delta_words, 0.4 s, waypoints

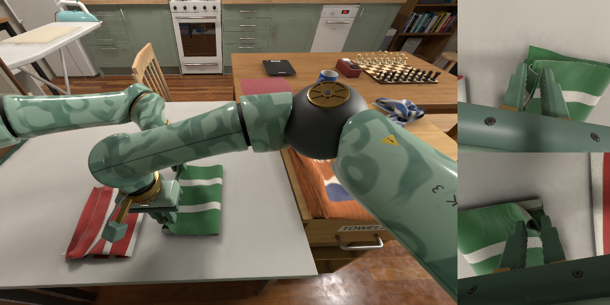R -146 421 194, 9 100 0, -100 9 1, 18. L -147 421 352, 18 98 2, 98 -18 1, 18. Base. Head 0 46. Camera 1216, 0 72 70, 100 0 0

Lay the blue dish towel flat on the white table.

R left 17 up 5 tipleft 6 open 3 L left 17 up 6 tipleft 7 open 3 B500500500
